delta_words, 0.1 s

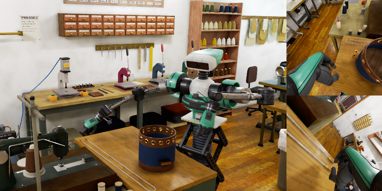R -375 819 1993, -28 93 22, -81 -10 -58, 6, tips 18 32 106, 18 62 108, 6 43 74, -10 40 66, -21 39 59. L 311 612 1550, -23 89 39, 23 -34 91, 8, tips 15 -31 124, 15 -63 125, 6 -44 75, -10 -40 66, -21 -39 59. Base. Camera 1708, 0 25 97, 100 -2 0

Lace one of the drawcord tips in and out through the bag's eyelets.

R left 3 down 5 tipaway 0 close 1t500500500i500500499m500500500r500500500l501500500 L right 0 tipaway 0 open 1t500500500i499500500m500500500l500500500 B500500500
